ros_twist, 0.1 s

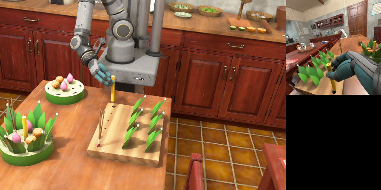R 435 35 140, 9 84 -53, 100 -6 7, 9, tips 13 27 105, 18 49 105, 4 48 105. Camera 1451 230 678, -87 -6 -49, -12 99 9

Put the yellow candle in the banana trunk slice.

twist: {linear: {x: -0.067, y: -0.189, z: 0.054}, angular: {x: -0.06, y: -0.01, z: -0.01}}
gripper: {position: 0.000}
thumb: {thumb_x: 0.000, thumb_y: 0.000, thumb_z: 0.000}
index: {index_x: 0.000, index_y: 0.000, index_z: 0.000}
middle: {middle_x: 0.000, middle_y: 0.000, middle_z: 0.000}
